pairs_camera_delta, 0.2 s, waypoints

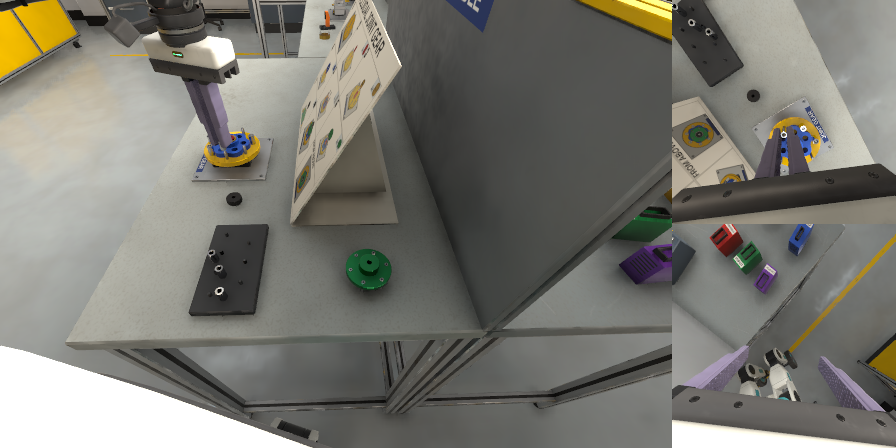R 391 54 160, 0 65 76, 57 63 -53, 128. L -220 -163 541, 0 65 76, -93 -27 23, 11. Base. Head 15 49. Camera 386, 0 -65 -76

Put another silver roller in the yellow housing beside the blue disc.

R: position x=+0 y=+0 z=+0 | L: position x=+0 y=+1 z=+1 grip=-11 | base forward=+0 left=+0 turn_left=+0.0
